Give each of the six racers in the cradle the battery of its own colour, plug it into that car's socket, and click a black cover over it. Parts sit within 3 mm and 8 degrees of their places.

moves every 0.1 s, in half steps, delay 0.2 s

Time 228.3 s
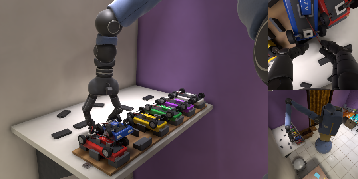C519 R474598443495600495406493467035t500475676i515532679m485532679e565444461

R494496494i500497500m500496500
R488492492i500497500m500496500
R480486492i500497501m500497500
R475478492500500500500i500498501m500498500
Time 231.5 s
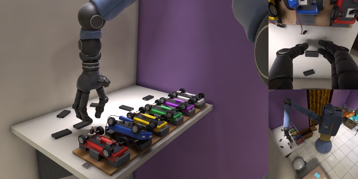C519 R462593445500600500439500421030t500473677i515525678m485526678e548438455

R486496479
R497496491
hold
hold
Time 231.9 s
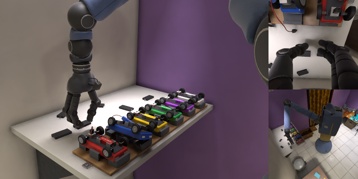C519 R458594440500600500439500421030t500473677i515526678m485526678e544439454

hold
hold
R501474498
R503450497
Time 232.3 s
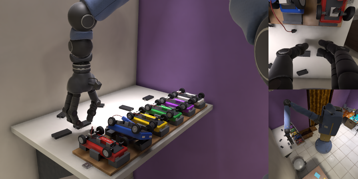C519 R458593440500600500439500421030t500473677i515526678m485526678e544439455

R515432498
R529430500e541462481
R547444504e553466485
R563464507e559476491
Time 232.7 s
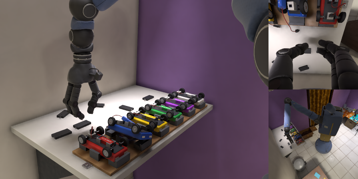C519 R462580440499600500439500421030t500473677i515526678m485526678e552432451

R573480508
R575484508
R575488506
R572488503
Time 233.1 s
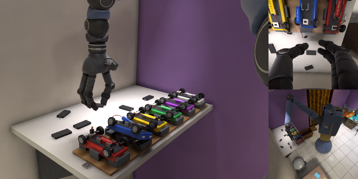C519 R475577442499600500439499421030t500473677i515526678m485526678e567427449

R560490503
R543492503e528488490
R525496501
hold
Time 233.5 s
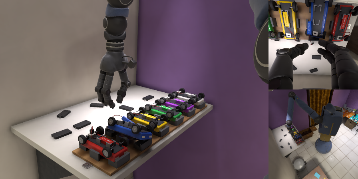C519 R488575443499600500439499421030t500473677i515526678m485526678e578423447

R502496499
hold
hold
Rt500491503i500509503m500509503
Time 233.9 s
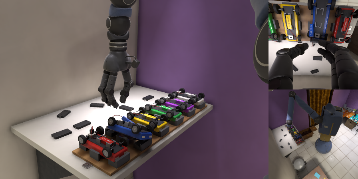C519 R489575443500600500439500421030t500473677i515526678m485526678e578423446

Rt500474506i500529505m500529505
Rt500449504i500551503m500551503
Rt500448498i500553497m500553497
Rt500459493i500536495m500536495
Rt500480494i500520495m500520495
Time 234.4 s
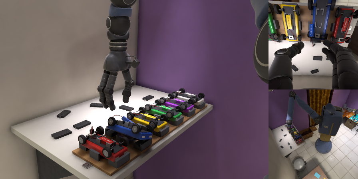C519 R489575443500600500439500421101t500438684i515562684m485562684e578423446

Rt500491497
hold
Rt500504500i500497500m500497500
Rt500512500i500489500m500489500
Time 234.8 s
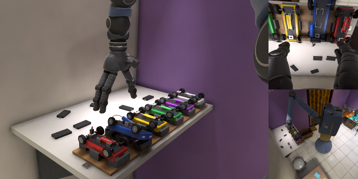C519 R489575443500600500439500421152t500408677i515590678m485590678e578423446

Rt500512500i500489500m500489500
Rt500510499i500490499m500490499
Rt500508499i500490499m500490499
Rt500506500i500489500m500490500
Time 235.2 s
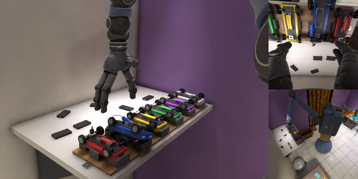C519 R489575443500600500439500421137t500420677i515579679m485579679e578423446

Rt500506500i500488500m500489500
Rt500506500i500488500m500488500
Rt500507500i500489500m500489500
Rt500508500i500488500m500489500
